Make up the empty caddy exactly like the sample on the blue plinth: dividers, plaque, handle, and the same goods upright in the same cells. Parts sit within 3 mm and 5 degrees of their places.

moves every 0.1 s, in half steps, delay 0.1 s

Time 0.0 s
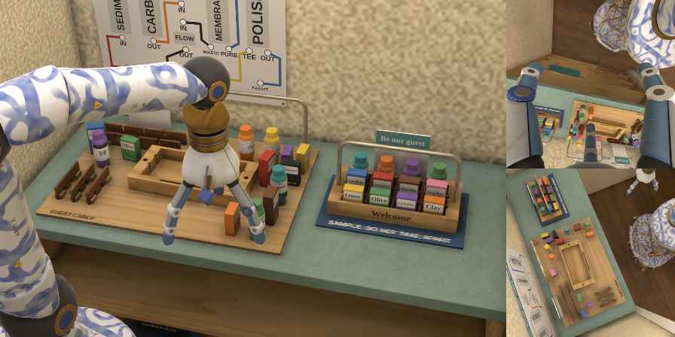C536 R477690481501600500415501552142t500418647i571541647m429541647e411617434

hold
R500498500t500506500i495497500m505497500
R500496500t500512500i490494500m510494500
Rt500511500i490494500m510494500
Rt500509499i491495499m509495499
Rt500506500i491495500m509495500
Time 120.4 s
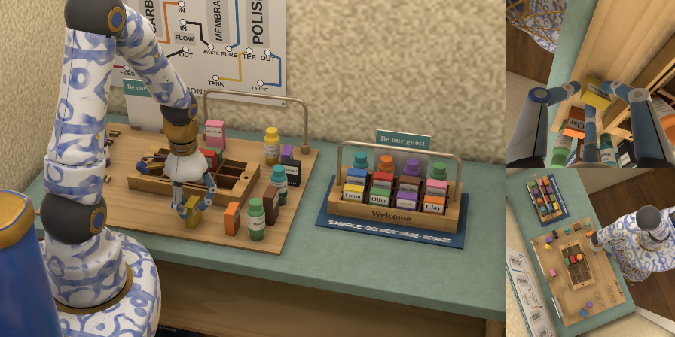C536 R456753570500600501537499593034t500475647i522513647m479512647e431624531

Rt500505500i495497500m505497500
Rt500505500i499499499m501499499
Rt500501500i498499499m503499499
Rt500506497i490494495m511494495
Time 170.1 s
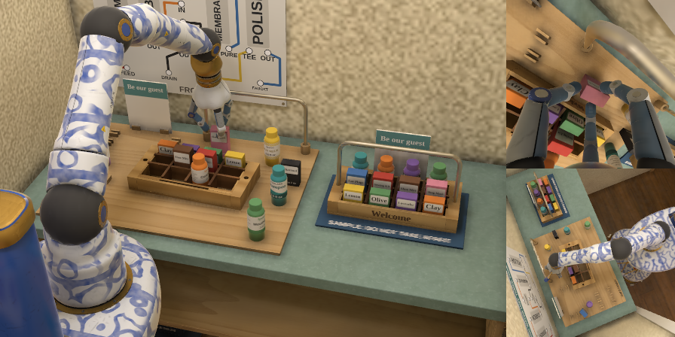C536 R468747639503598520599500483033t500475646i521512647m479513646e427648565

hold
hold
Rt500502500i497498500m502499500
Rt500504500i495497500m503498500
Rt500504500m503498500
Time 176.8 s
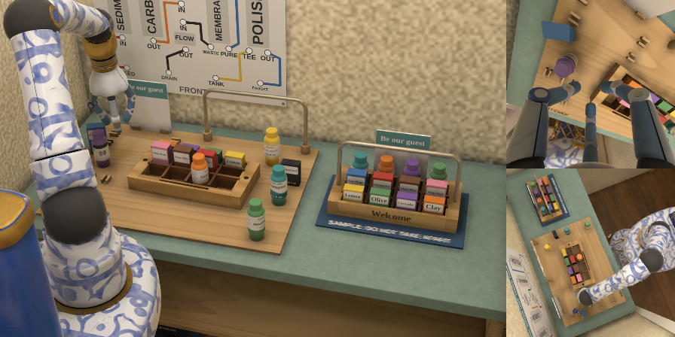C536 R407733628502600504596499472035t500475646i522513646m477513647e397637553

R456512512497498503500
R478516508
R493510503500500503500
hold
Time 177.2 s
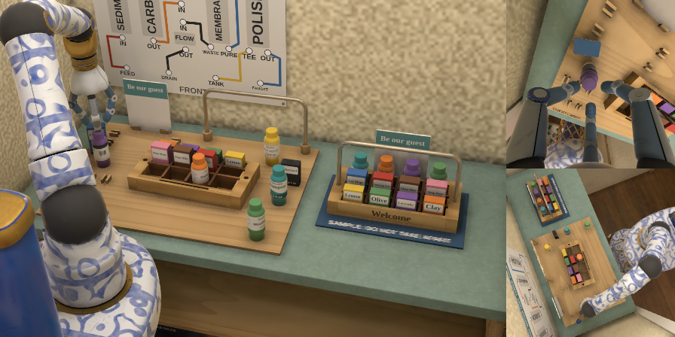C536 R397735631501600501596500473036t500474646i523513646m477513647e393641556

hold
hold
hold
R500508500
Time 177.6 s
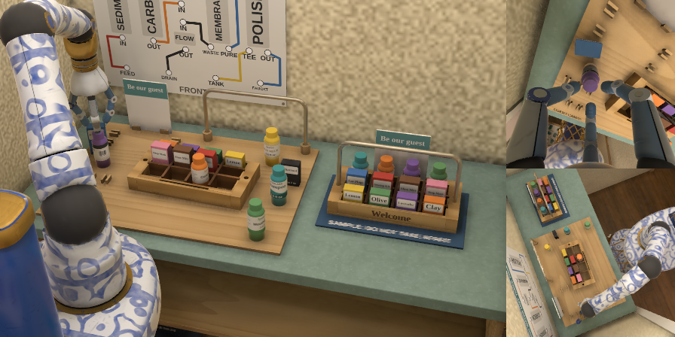C536 R397736631500600501596500473036t500474646i523513646m477513647e394641556

R500520500
R501528502
R501530502501498502500
R500524500
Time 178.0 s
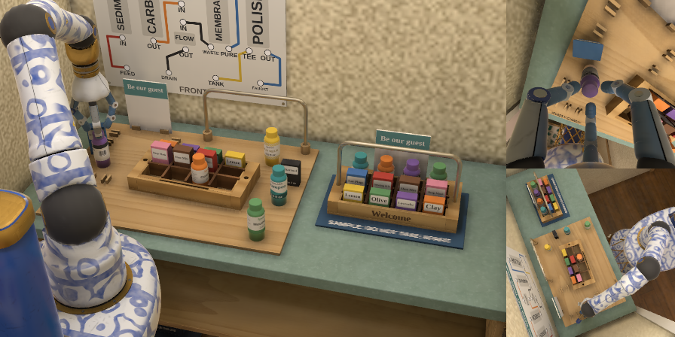C536 R397740632500600501596501473036t500474646i523513646m477513647e393642558

R499516498500500500500
R500508500
hold
hold
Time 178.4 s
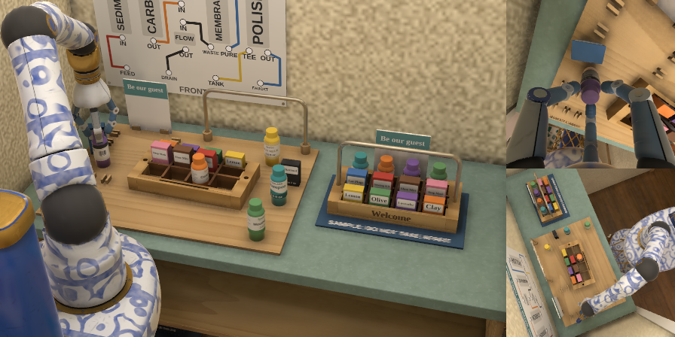C536 R397744632499600501596501473036t500474646i523513646m477513647e393644559

hold
Rt500504500i496498500m504497500
hold
Rt500504500i496498500m504497500
Rt500504500i496498500m504498500
Rt500504500i496498500m504498500
